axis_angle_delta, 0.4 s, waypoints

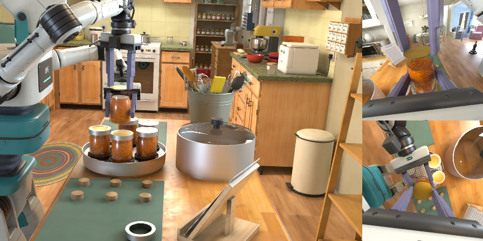R 405 -85 293, 0 0 -100, 87 -50 0, 64. L 406 -105 201, 0 -94 -34, -100 0 0, 72. Camera 496 -1515 561, 8 96 -26, 100 -7 5

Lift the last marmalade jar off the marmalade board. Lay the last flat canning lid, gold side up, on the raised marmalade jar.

right position: 0.1 0.3 -0.9; gripper: 5.4
left position: 0.0 0.0 0.1; gripper: 6.1
